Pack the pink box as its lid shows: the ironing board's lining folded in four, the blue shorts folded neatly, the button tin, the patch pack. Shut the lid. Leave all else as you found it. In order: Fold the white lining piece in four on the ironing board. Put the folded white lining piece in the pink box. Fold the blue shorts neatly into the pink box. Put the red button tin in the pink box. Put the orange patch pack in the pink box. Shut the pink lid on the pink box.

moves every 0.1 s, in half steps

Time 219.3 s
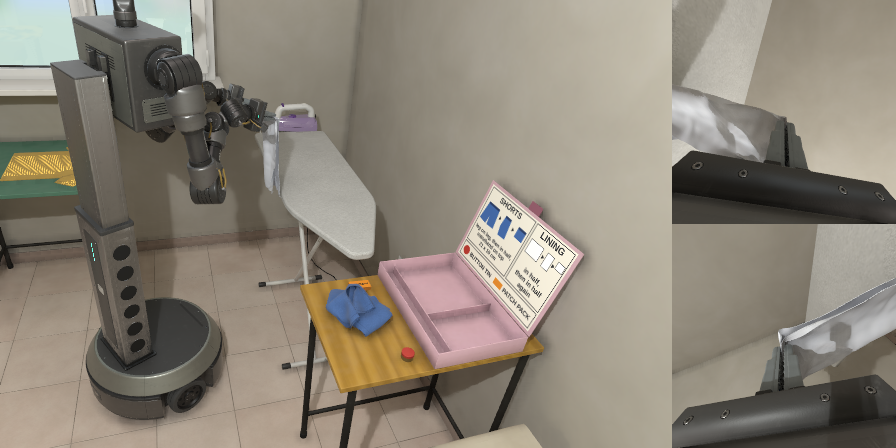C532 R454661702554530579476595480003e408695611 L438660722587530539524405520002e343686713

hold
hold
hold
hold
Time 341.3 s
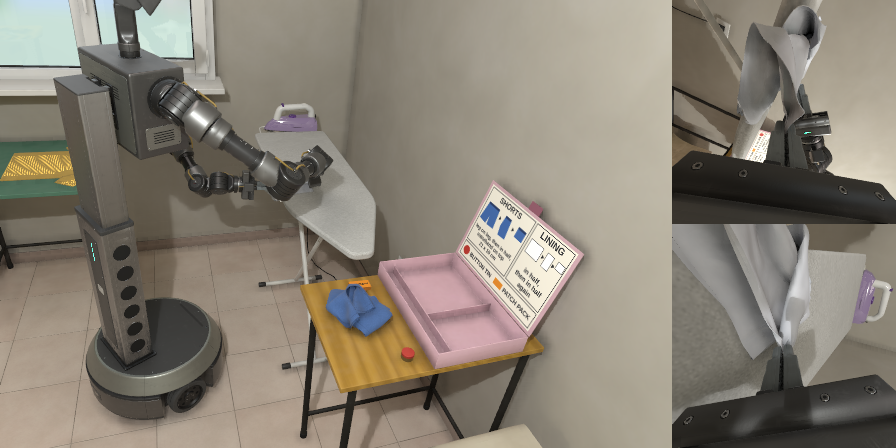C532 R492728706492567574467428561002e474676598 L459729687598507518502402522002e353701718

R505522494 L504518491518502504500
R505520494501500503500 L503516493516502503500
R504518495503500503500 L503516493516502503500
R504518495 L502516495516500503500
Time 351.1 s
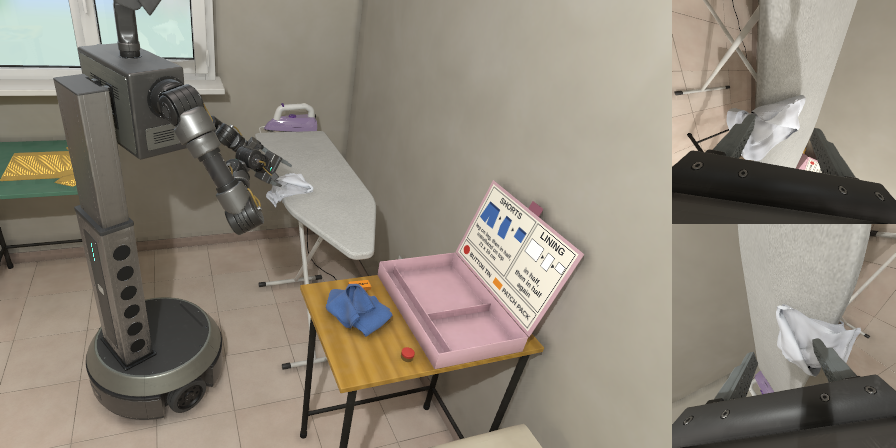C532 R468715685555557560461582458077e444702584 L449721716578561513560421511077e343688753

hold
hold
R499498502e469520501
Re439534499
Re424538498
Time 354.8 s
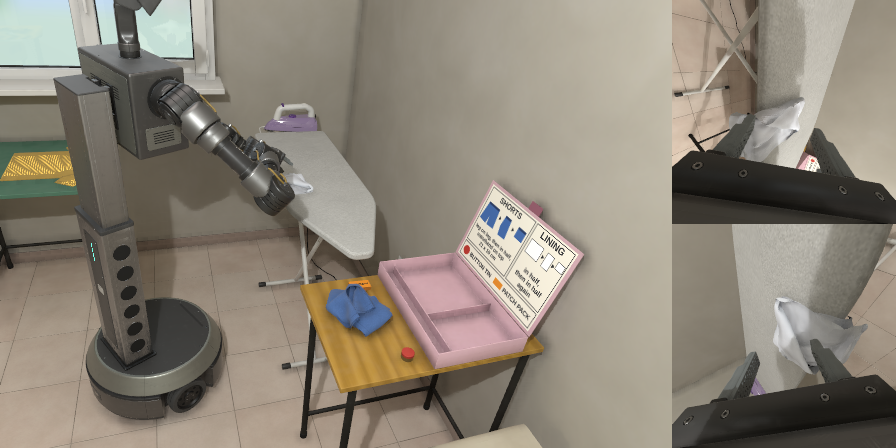C532 R469715691549564559461577449071e467684587 L447721718579560511559420509077e340688756

R497504507498496504500e540456529 L497500503501502498500
R499506517494494504500e524478548 L495500506
R503506521491492505500e517488560 L493500510499502497500
R505504522490494507500e517486560 L493498510499502497500
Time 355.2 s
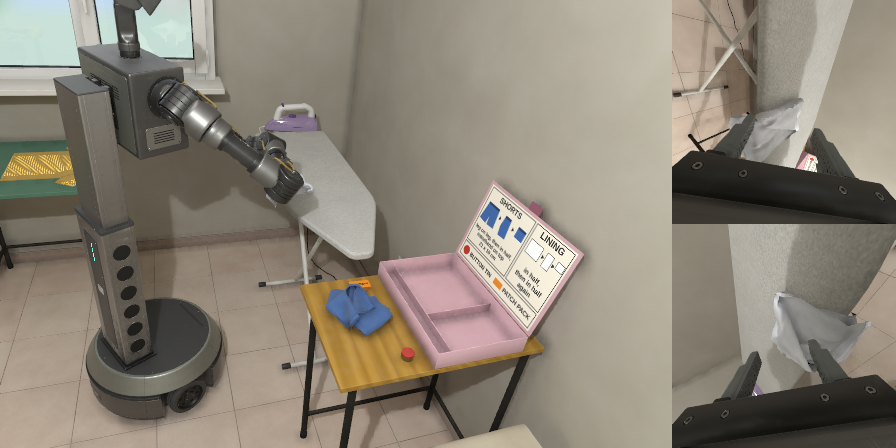C532 R469716695545568559461574444066e473677596 L446721719580559510558419508077e339687757

R505508522490494507495 L491500509501504498500
R506508531485490509500 L491500511502504496500
R504510544481484513494 L486500516500506496500
R506508553478482514500e519462579 L484500521501506494500e473488525
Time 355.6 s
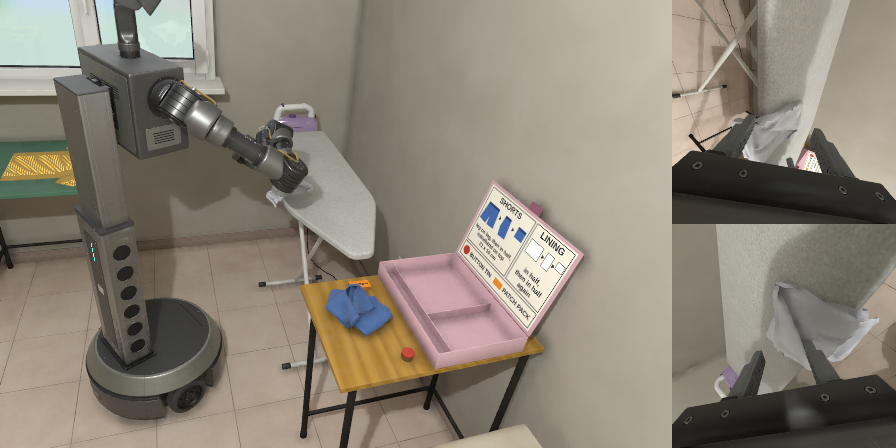C532 R470718702534577554461564433055e476674608 L444721722582557508556417506077e335686760

R505508557476480513495e524444579 L482500525501506494500e471488526
R506506555476482513500e524432577 L481500522501508494500
R507506552478482514500e513442574 L482500520501508494500
R504510544479482512500e505454566 L484502517501506494500
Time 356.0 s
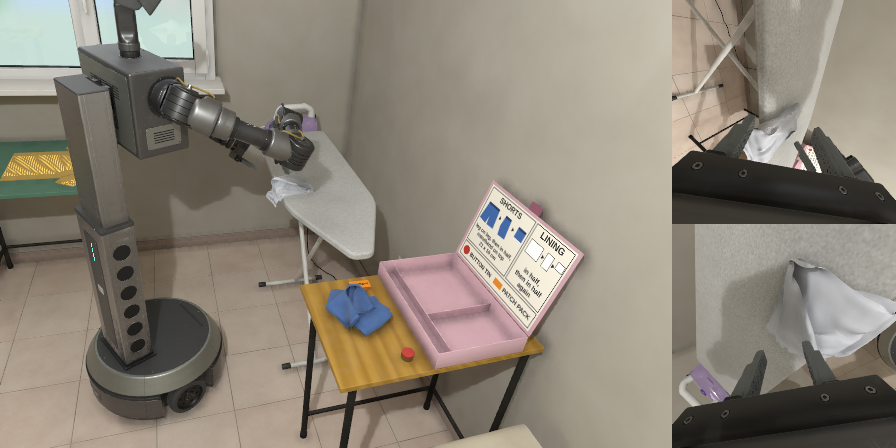C532 R472720714519588544466548419050e480662625 L440721727585553504552415502077e328684765

R498518534479480508496e500458564 L486504516500506496500
R497522527480482506500e493470558 L488502512500508496500
R497524525480482506500e488474560 L487504514501508494500
R496524524480482506500e484470563 L488504512499508493500
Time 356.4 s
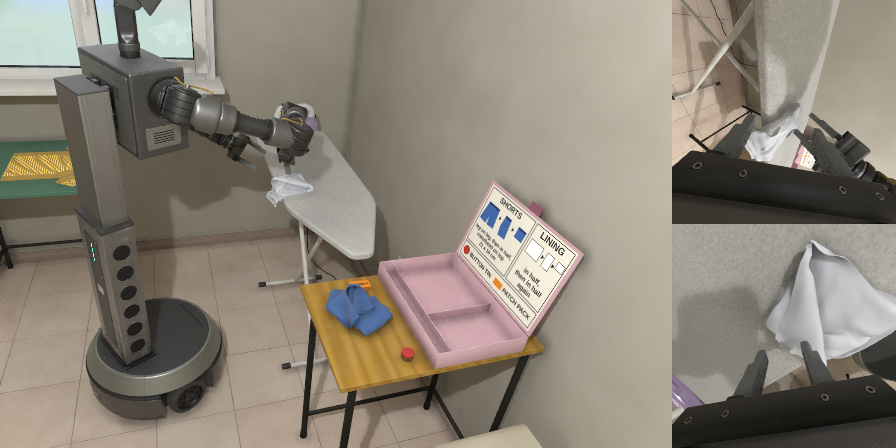C532 R471725720509594532476533409046e479655638 L438722730587549499549413499077e323683767

R496522524480480506500e481468566 L488504512499508493500
R499520517485486504500e484476550 L491502509500506496500
R499516506
R500514500 L500498500
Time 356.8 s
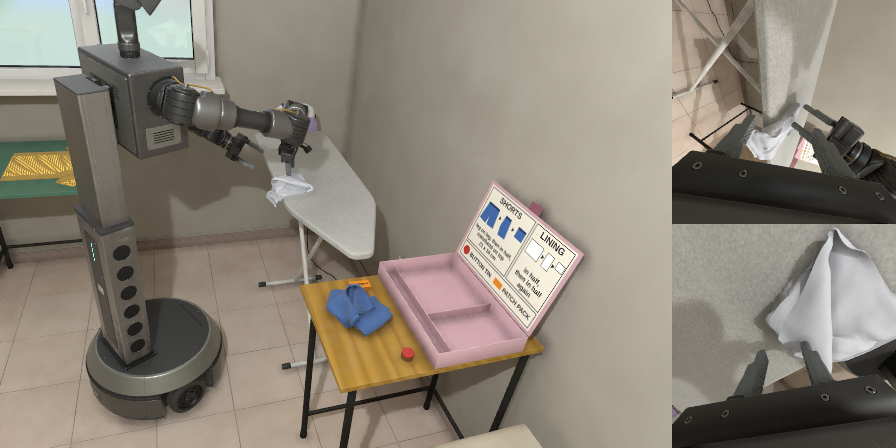C532 R471729723504597524483524405046e476650648 L436722732588547496547412498077e320683769

R501514498
R501514498
R500514500
R499514502
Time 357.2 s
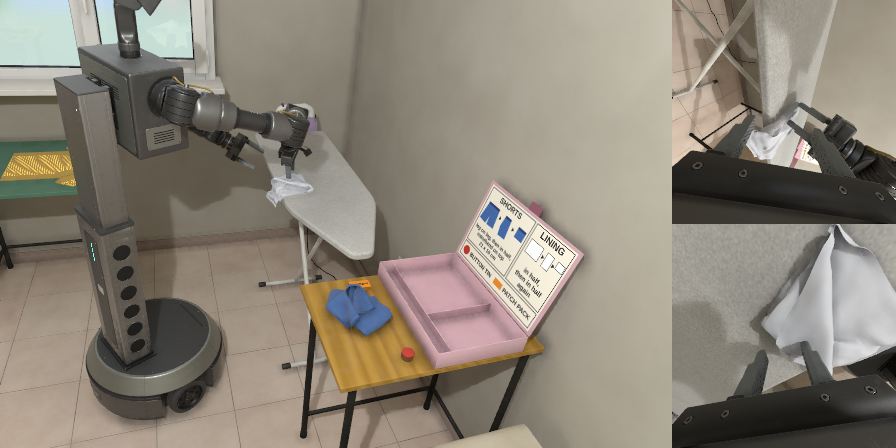C532 R471732723504597524483524405046e475652648 L436722731588547496547412498077e320683769

R500514500
R499510497
hold
R500500500
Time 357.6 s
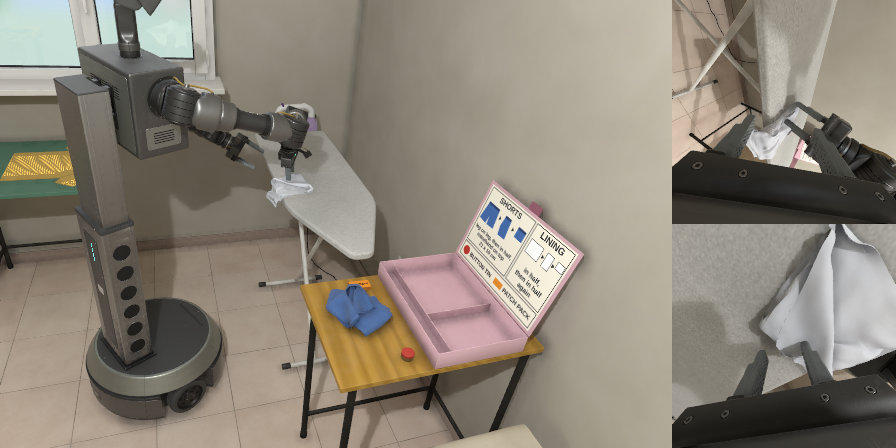C532 R471733723504597524483524405046e475653648 L436722731588547496547412498077e320683769

hold
R499500502500500500491
R499502497
R499502493500500500484
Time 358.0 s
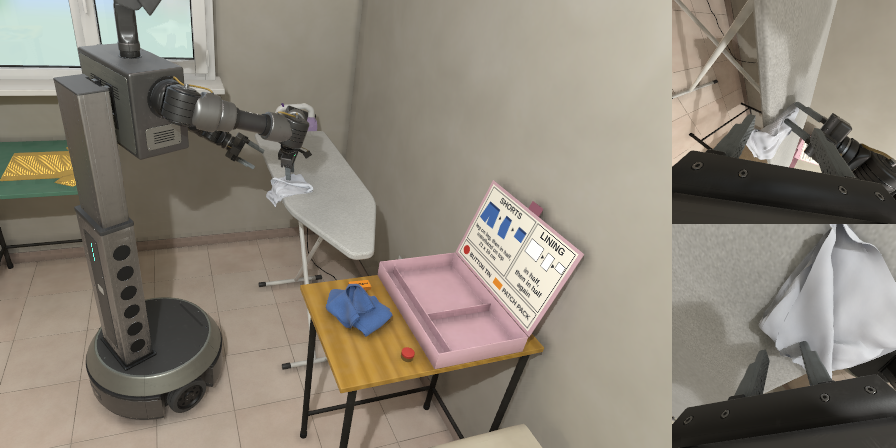C532 R471734723504597524483524405036e475653648 L436722731588547496547412498077e320683769

R500502491
R498502490500500500492
R497504492
R497504492500500500491
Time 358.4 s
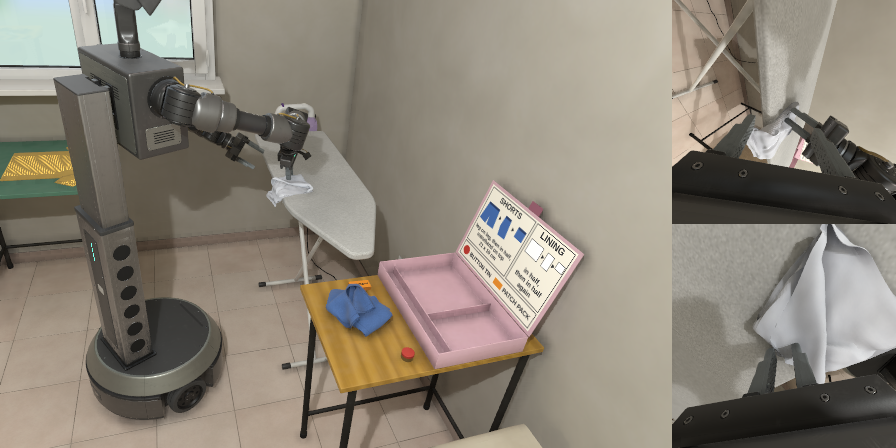C532 R470734721504597524483524405015e475654646 L436722731588547496547412498077e320683769

R499502493
R499500493500500500497
R499500493
R501502494500500500496
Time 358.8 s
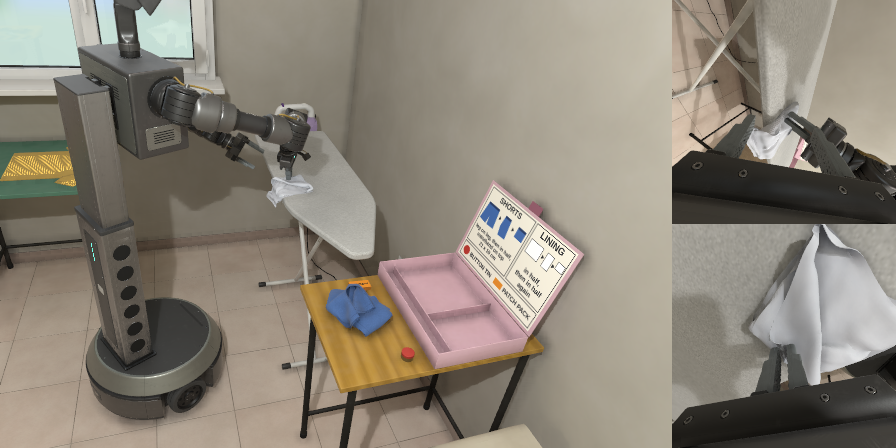C532 R470735719504597524483524405004e476654644 L436722731588547496547412498077e320683769

R500502496
R498500495500500500495
R498500495
R498502495
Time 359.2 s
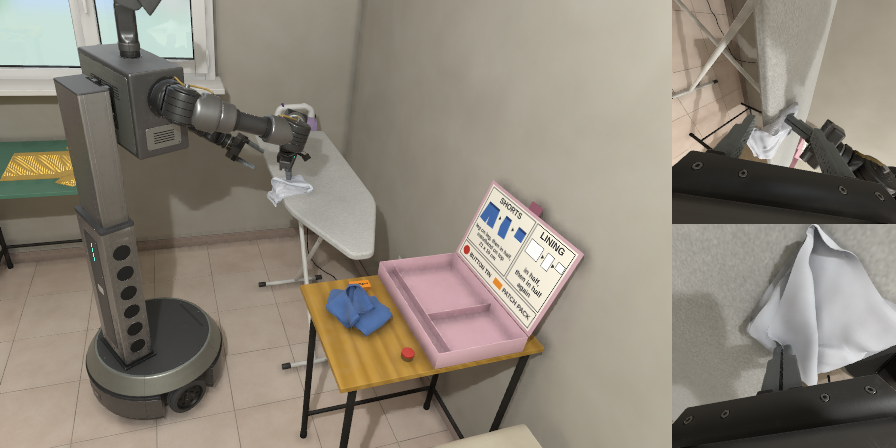C532 R470735718504597524483524405001e476654643 L436722731588547496547412498077e320683769

R500502496
R499500497
hold
hold
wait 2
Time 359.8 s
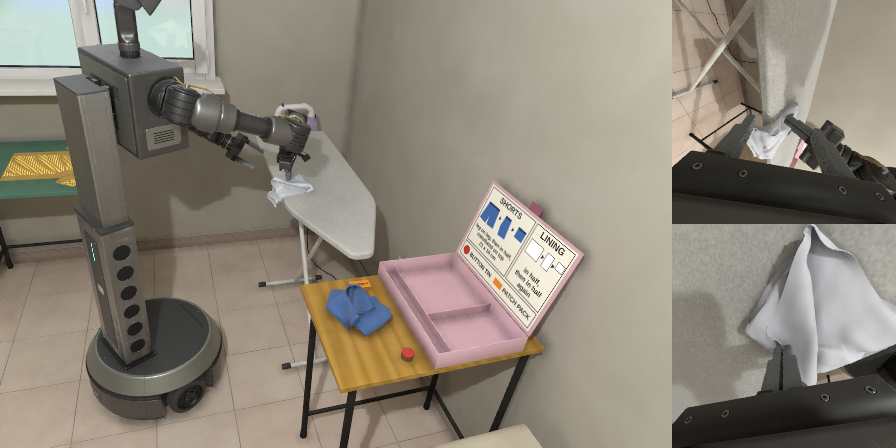C532 R470735718504597524483524405001e476655643 L436722731588547496547412498077e320683769

R500492496503500499500
R500480491508502497500
R499472488512504497500
R499470488514504498500
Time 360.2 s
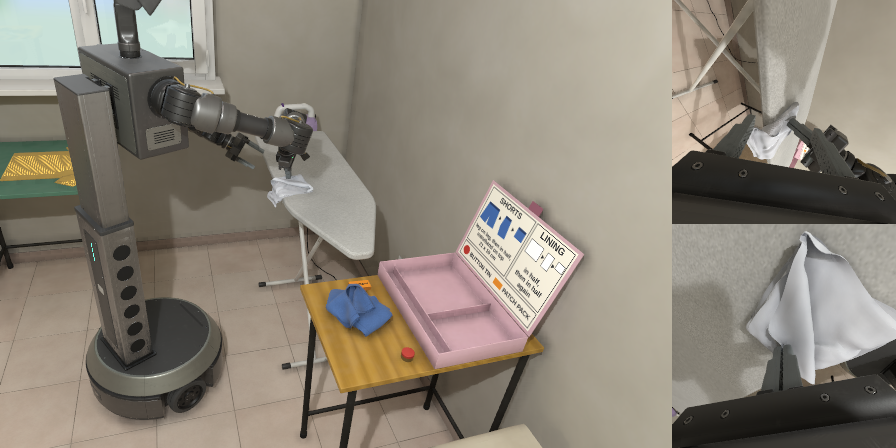C532 R470731716506596529482529406001e479654638 L436722731588547496547412498077e320683769

R499472488512502499500
R499474488512502499500
R497476488514504498500
R497478483517506497500
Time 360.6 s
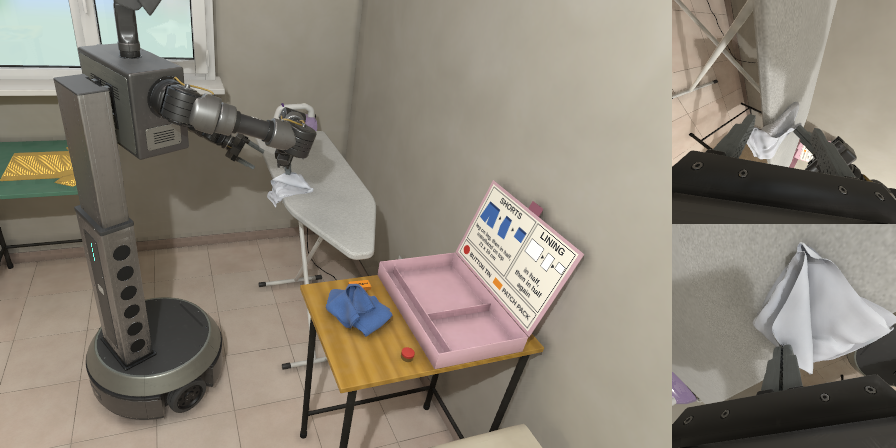C532 R469726714509592538480539410001e481654630 L436722731588547496547412498077e320683769

R498480479520508496500
R498480479522508495500
R498480479520508494500
R498480481520508496500
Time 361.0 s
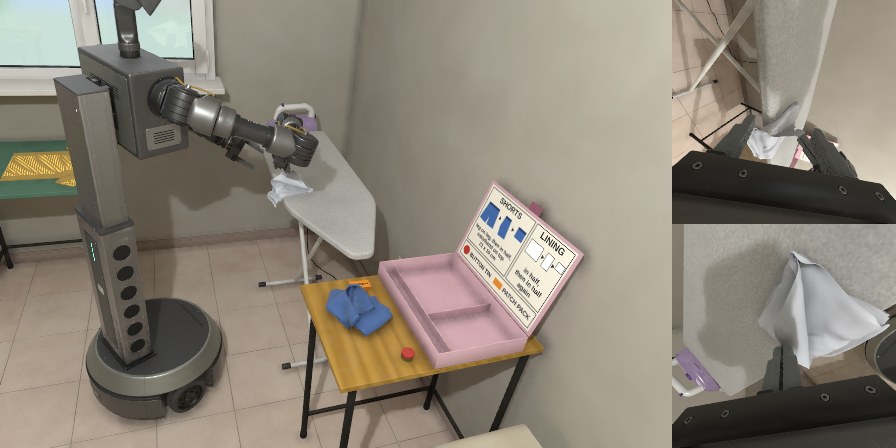C532 R469721710515585550477552418001e483656618 L436722731588547496547412498077e320683769

R498486486514506498500
hold
hold
hold
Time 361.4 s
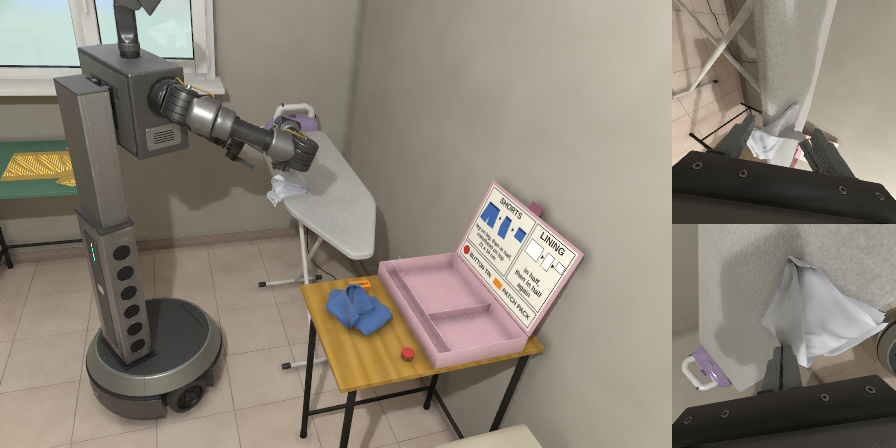C532 R469720708517582555475557422001e484657613 L436722731588547496547412498077e320683769

hold
R493500490511500496500 L499508482499500493503
R487500476520500494500 L499516464500498487507
R484500467523500493500 L497520454500496485500
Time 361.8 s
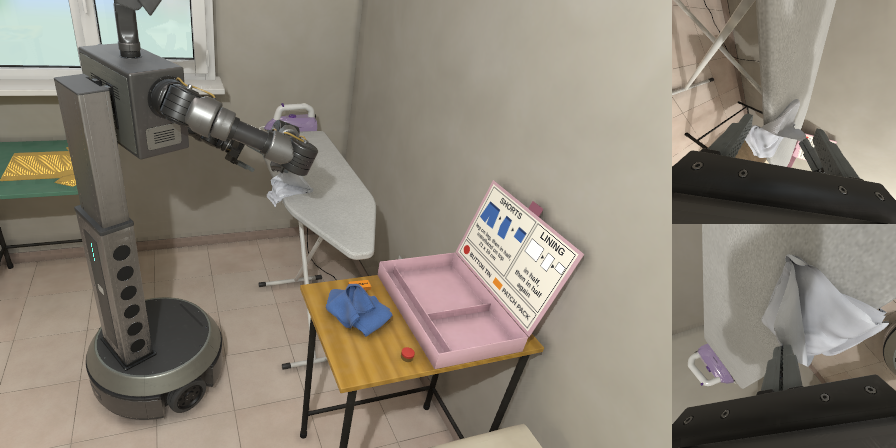C532 R467720706519578560477563426001e483660607 L436724728590543496543410499084e319687766

R484498467523500493500 L497518454501496483504
R485500471523500493500 L496520456499496482500
R484502473523500493500 L496522461499496484507
R484508473526502492500 L497522459500496485500
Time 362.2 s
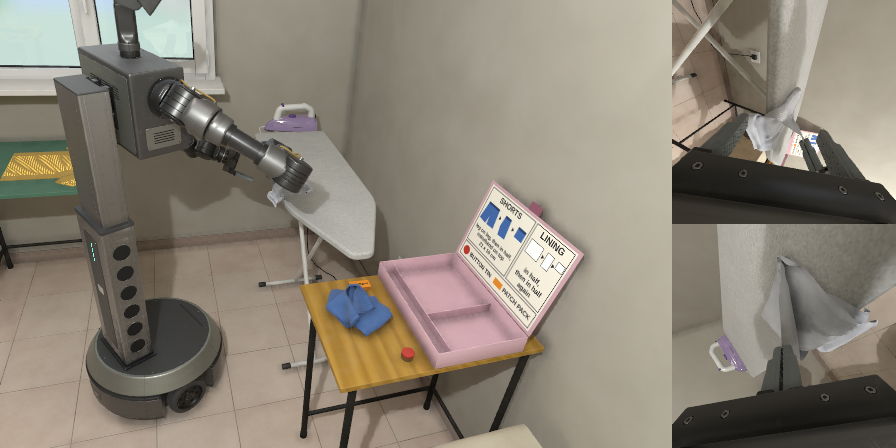C532 R464720700523566571480575437001e479666591 L436728719595532498532405500095e317697756

R484514473526504492500 L499522458501498483507
R484520473526504492500 L500522456501498483500
R485520476526504490500 L501522459500498485508
R485520476526506490500e450550464 L500524461500498485500
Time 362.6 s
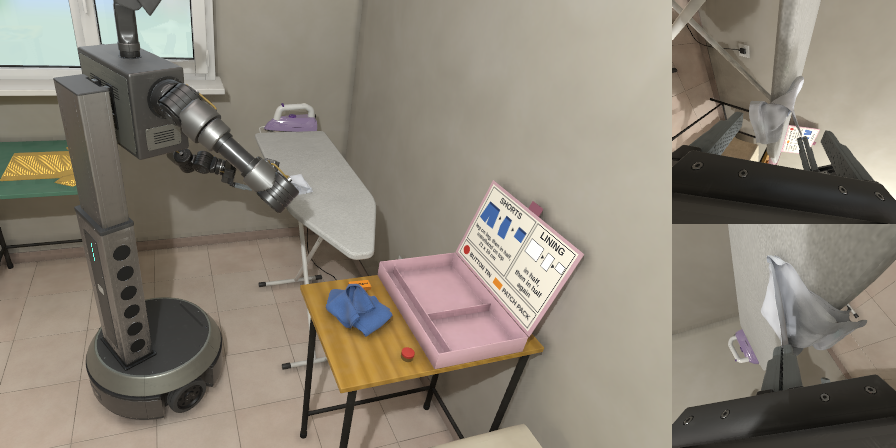C532 R460723694528551581483586451001e469677578 L436733710598521500521402500110e317704745

R485520476526506492500e451546471 L500524461499498484500
R487520481521504492500 L501518470500498487500
R488518488519504491500 L503512479500498491500
R489518491517504492500 L506512483501500494500
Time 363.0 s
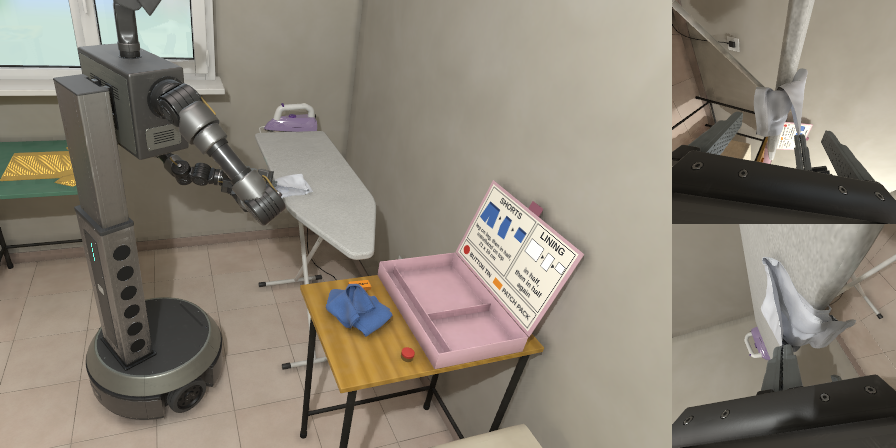C532 R457727690533536587487593466001e460686574 L436737703599511501511401500110e318709735

R489518491516502494500 L507512485501500494500
R490518489516502494500 L506512483501498494500
R490518489516504494500 L506512483501498494500
R490516489516504494500 L506510483499498493500
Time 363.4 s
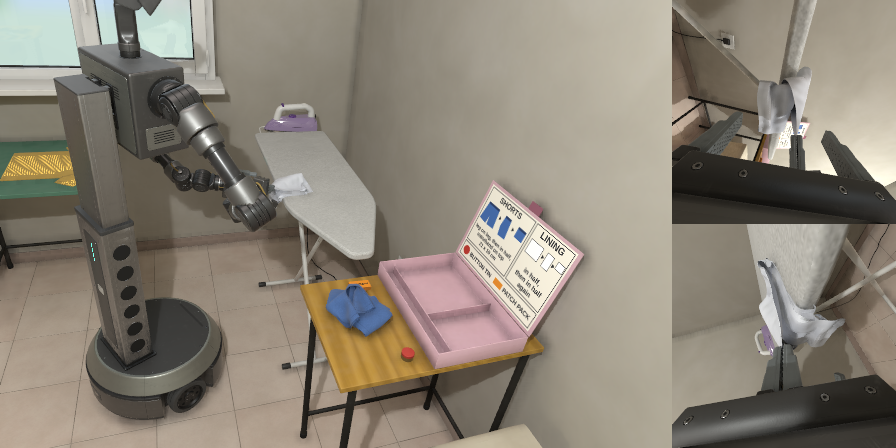C532 R455731688536525590491597477001e453691572 L437739700600506502506400500110e320711730

R490516489516502494500 L505512485499500493500
L502506490500500496500
hold
L500500500
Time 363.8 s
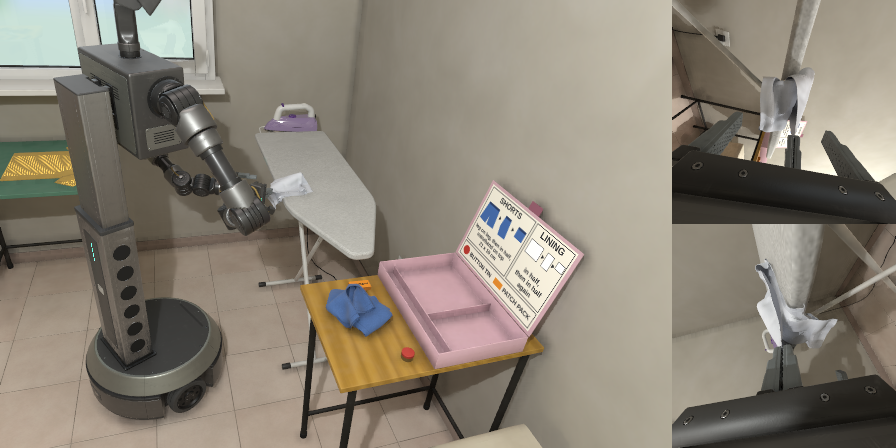C532 R454733686538517591493598484001e450694572 L438741698600503502503400500110e321712726

hold
hold
hold
hold
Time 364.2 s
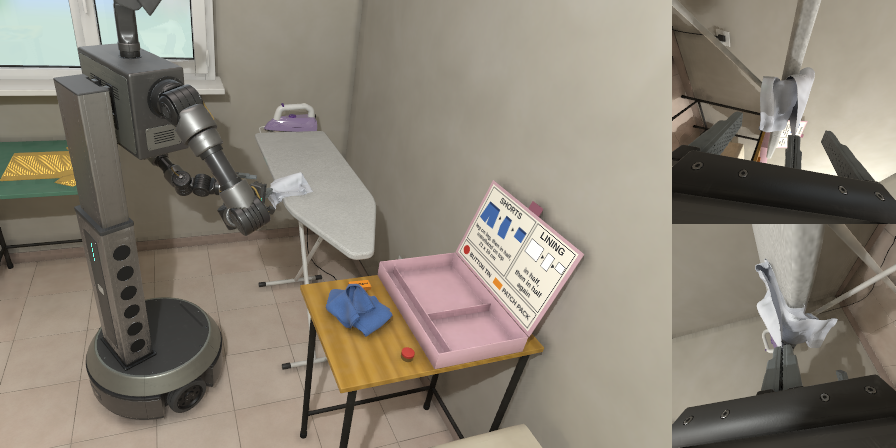C532 R454733686538518591493598484001e450694572 L438741698600503502503400500110e321712726

L512500492500498500500
L527500484500496500500
L534500478
L531500479502496501500
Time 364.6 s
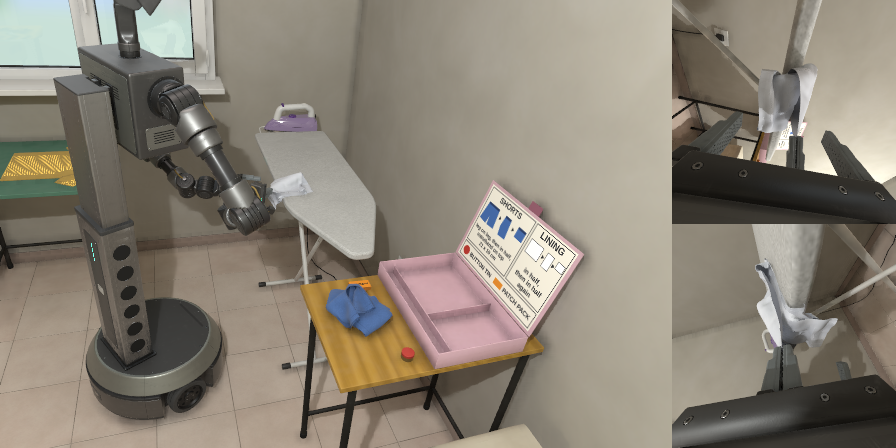C532 R454733686538518591493598484001e450694572 L443741694600503504503400500110e325713721

L531500479
L531500481499496502500
L535500492
L538500504
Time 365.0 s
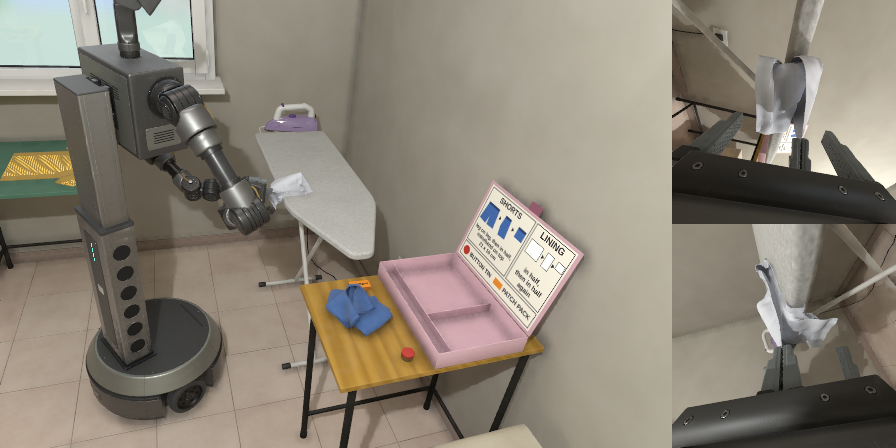C532 R454733686538518591493598484001e450694572 L450741692600504506504400500110e331712715

L540500509
L540500509
L540500509
L536498508
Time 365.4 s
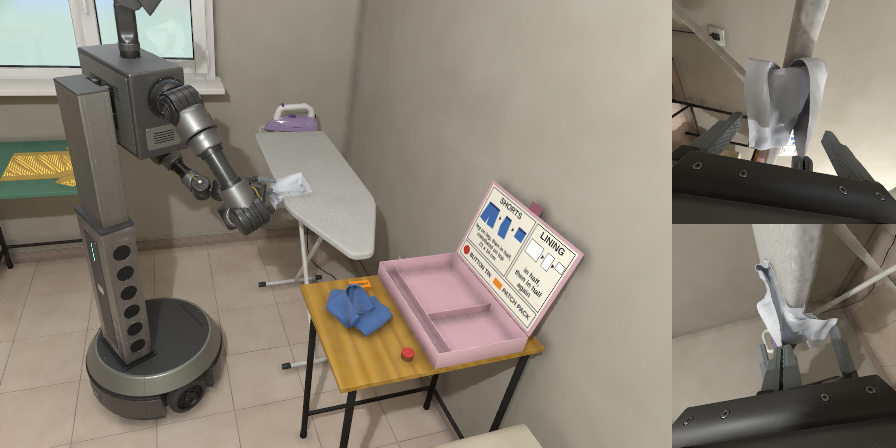C532 R454733686538518591493598484001e450694572 L459741693600504506503400500110e338710712

L521492503
L504488502500500500495e505494513
L493486501
L490486498500500500490
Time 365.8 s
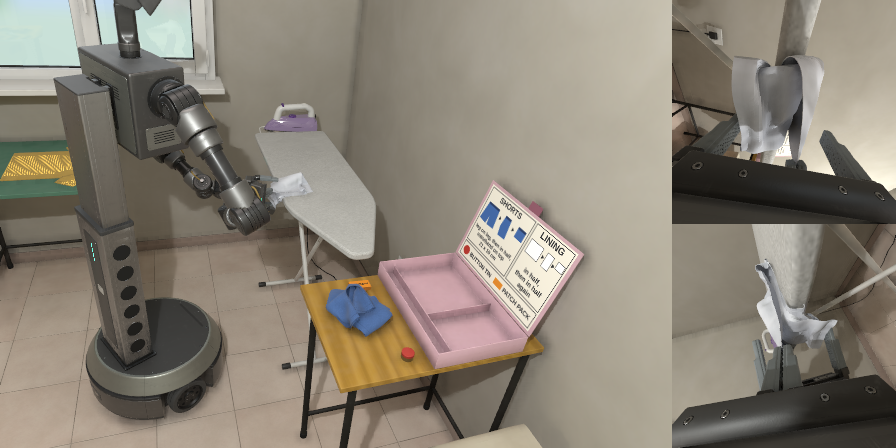C532 R454733686538518591493598484001e450694572 L460739694600504506504400500099e341709714

L487488499
L486488496500500500492
L485490495
L482492496500500500492
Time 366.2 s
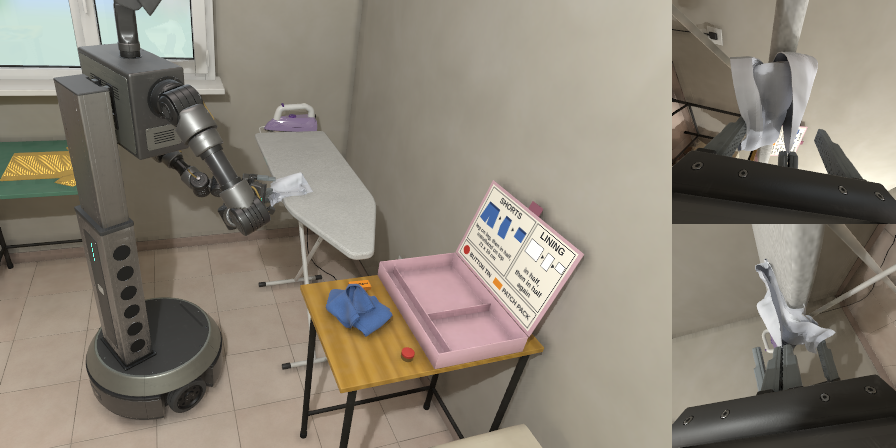C532 R454733686538518591493598484001e450694572 L457736693600504506504400500083e338710716

L482492496
L484490497501500498491
L486492498
L487492499500500500491
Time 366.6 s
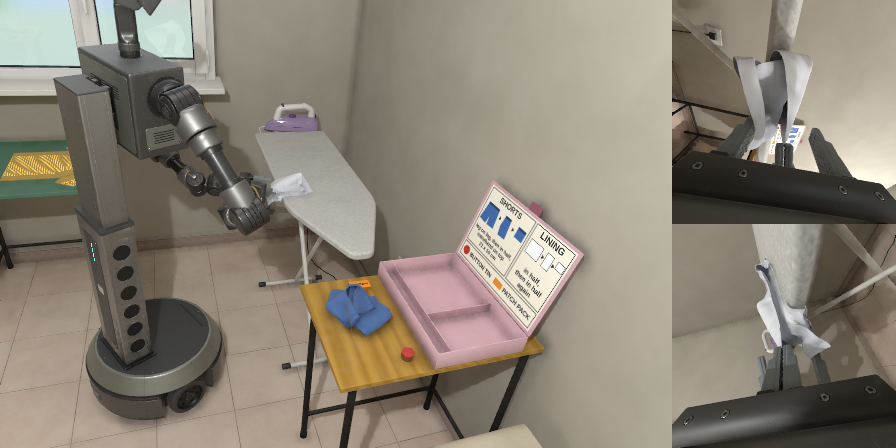C532 R454733686538518591493598484001e450694572 L454735692600504506504400500066e335710718

L488492497
L488492497500500500490
L488494497
L490494498500500500492
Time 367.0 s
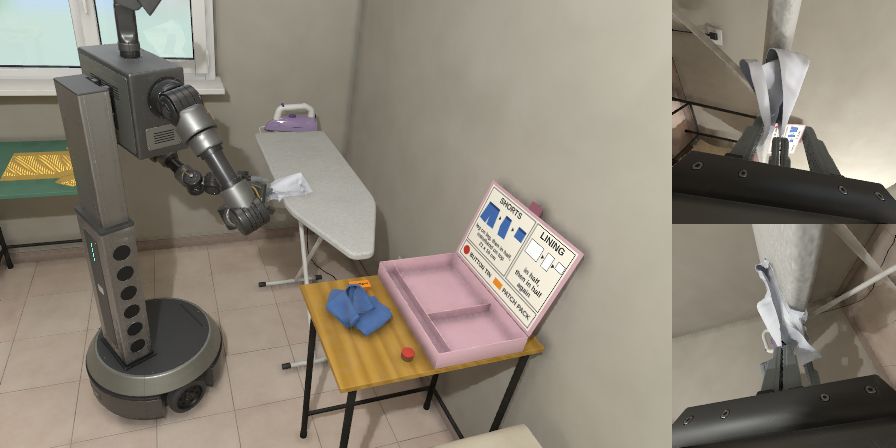C532 R454733686538518591493598484001e450694572 L451733692600504506504400500047e332711719

L498496499
L508500501500500500492
L514500504
L514502504
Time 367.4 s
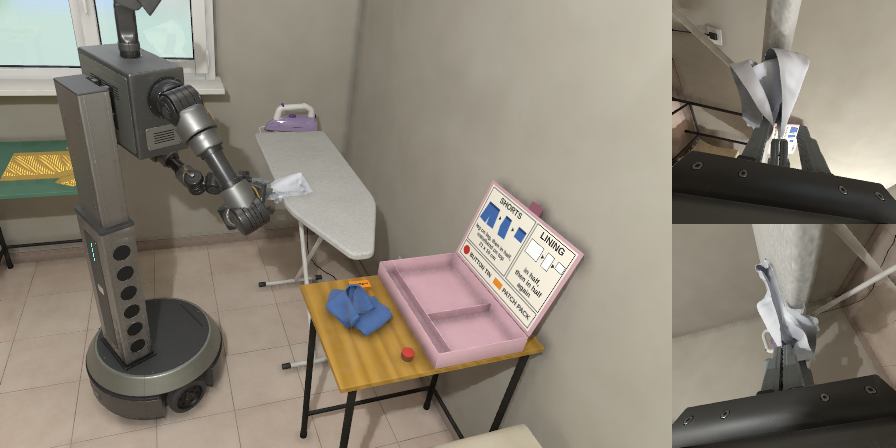C532 R454733686538518591493598484001e450694572 L453733692600504506504400500037e333711719

L514502504
L512500503500500500496
L512500503
L511502500
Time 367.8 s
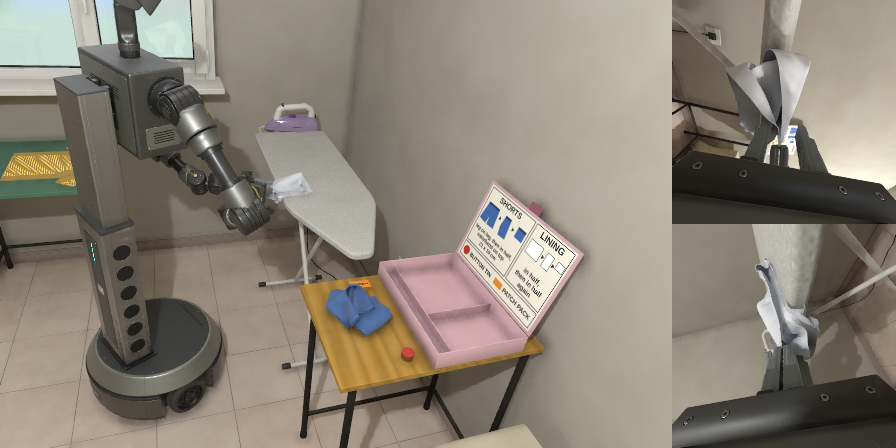C532 R454733686538518591493598484001e450694572 L455733693600504506504400500033e335710718

L511502500
L510502502
hold
L502500501500500500497
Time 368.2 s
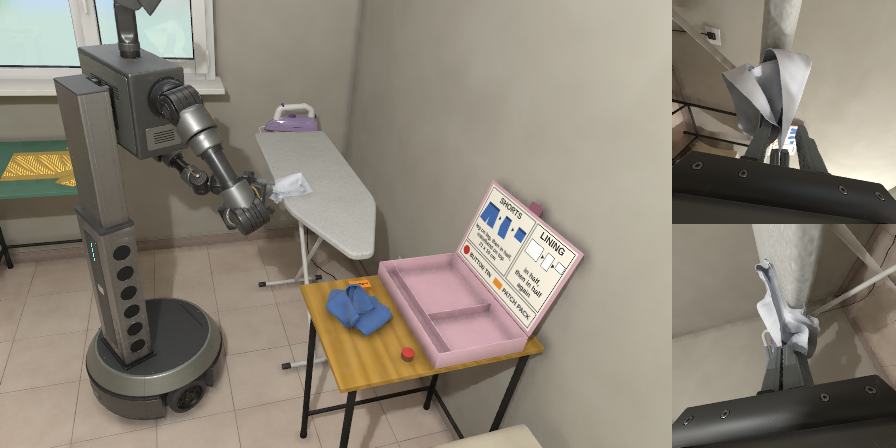C532 R454733686538518591493598484001e450694572 L457734693600504506504400500033e337710717

hold
hold
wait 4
L500500500500500500492
R500500500501500498500 L502502501500500500484
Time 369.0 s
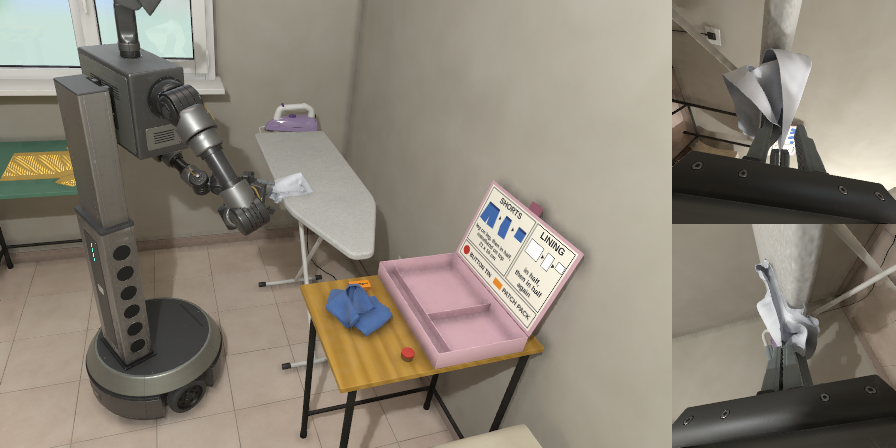C532 R454733686538518591493598484001e450694572 L457734693600504506504400500030e337710717

hold
L502502501
hold
L500500500500500500495
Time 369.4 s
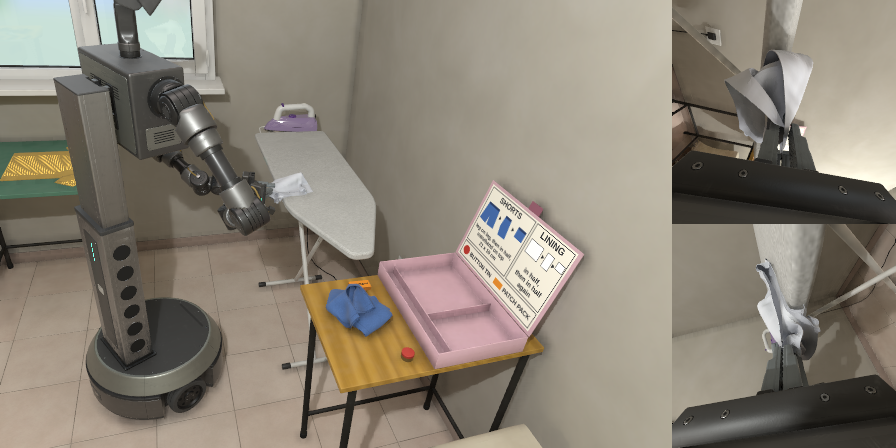C532 R454733686538517591494599484001e449694572 L458734693600504506504400500009e337709717

hold
hold
hold
L500500500500500500497
hold
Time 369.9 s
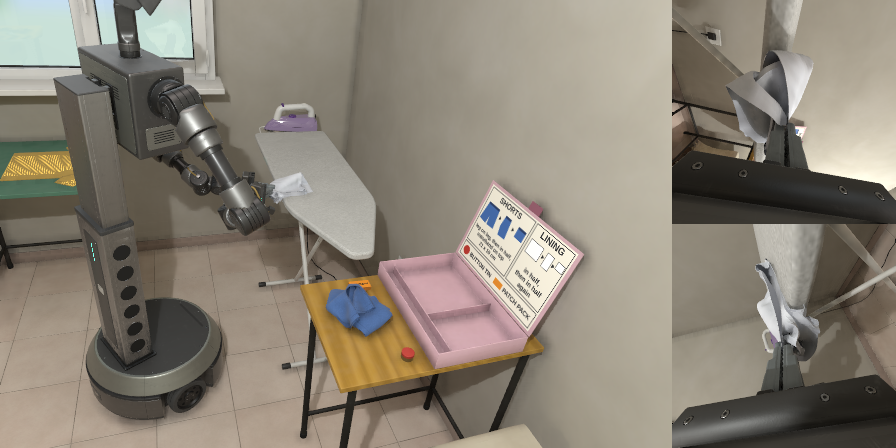C532 R454733686538517591494599484001e449694572 L458734693600504506504400500003e337709717

L500500500500500500505
hold
R500500500 L500500500501500498495
hold
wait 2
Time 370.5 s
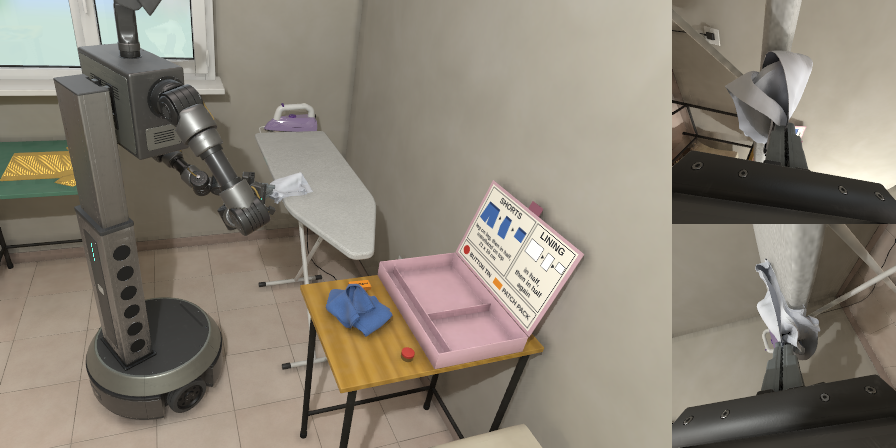C532 R454734686538517591494599484001e449694572 L458734693600503507503400500002e338709717

R500500500
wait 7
R500500500500500500515
R500500500500500500508
hold
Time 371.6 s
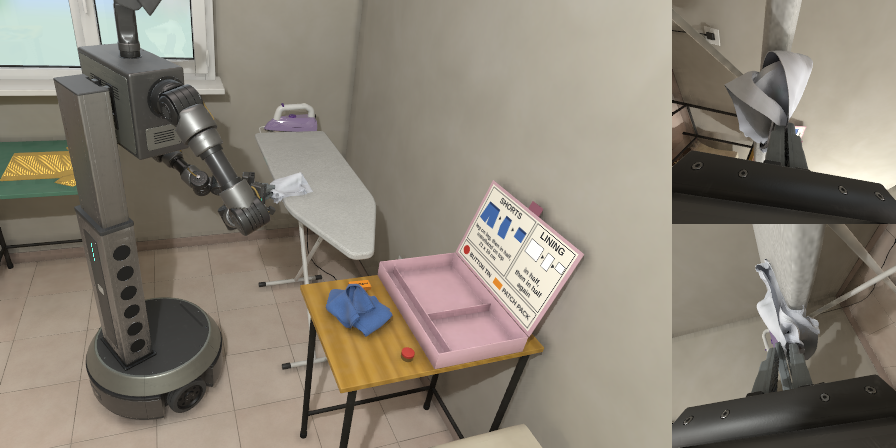C532 R454734686538517591494599484014e449694572 L458734693600503507503400500002e338710717

hold
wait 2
R498498499500500500507
hold
hold
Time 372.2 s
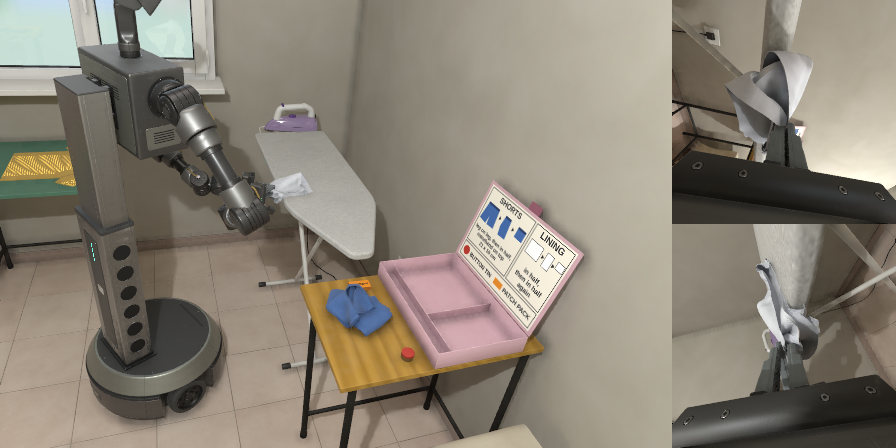C532 R454733686538517591494599484016e449694572 L458734693600503507503400500002e338710717

hold
R500500500500500500508
hold
hold
hold
